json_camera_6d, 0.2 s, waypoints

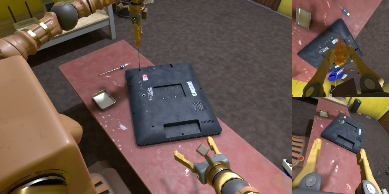R 148 160 701, -28 -30 91, 92 -34 17, 100. L -37 -288 1047, 2 67 74, 18 -73 65, 31. Camera 846, -1 -68 -74
{"right": {"position": [0.148, 0.160, 0.701], "rotation": [-0.263, -0.891, -0.371, 0.923, -0.344, 0.172], "gripper": 0.100}, "left": {"position": [-0.037, -0.288, 1.047], "rotation": [-0.983, -0.124, 0.137, 0.184, -0.734, 0.654], "gripper": 0.031}}

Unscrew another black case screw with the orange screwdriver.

{"right": {"position": [0.148, 0.160, 0.700], "rotation": [-0.263, -0.891, -0.370, 0.923, -0.344, 0.172], "gripper": 0.100}, "left": {"position": [-0.037, -0.289, 1.047], "rotation": [-0.683, -0.534, 0.498, 0.730, -0.520, 0.444], "gripper": 0.022}}
